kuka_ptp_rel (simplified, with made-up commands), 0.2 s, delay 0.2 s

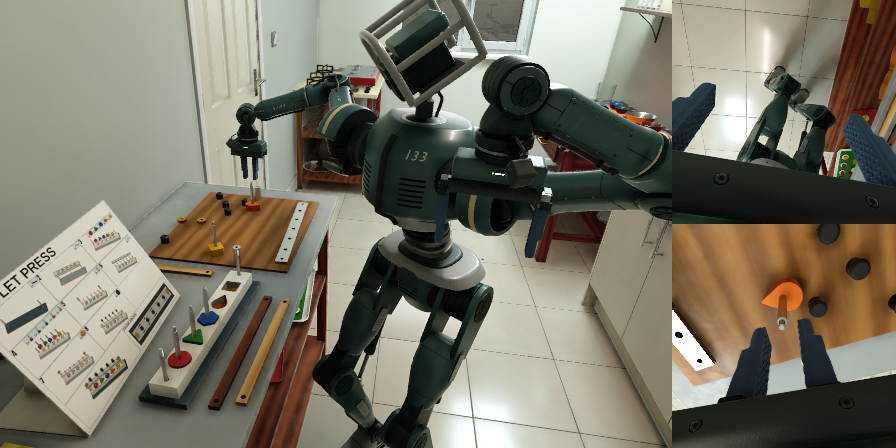R joints 74 135 -93 98 -80 74 -71, 70 -658 137, 1 1 -100, 53 -85 0, 25. L joints 157 66 -120 104 -57 115 -111, 336 351 424, 0 0 -100, 50 -86 0, 110. Torso joints 395. Base. Camera 874 621 740, -61 -64 -47, -74 68 3

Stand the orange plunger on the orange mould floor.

R: PTP_REL {A1 2.30, A2 -1.01, A3 -3.82, A4 -0.55, A5 -1.84, A6 -2.03, A7 0.39}
L: PTP_REL {A1 -0.09, A2 0.26, A3 -0.10, A4 0.34, A5 -0.18, A6 -0.19, A7 0.04}
SET_torso({t1 2.2})
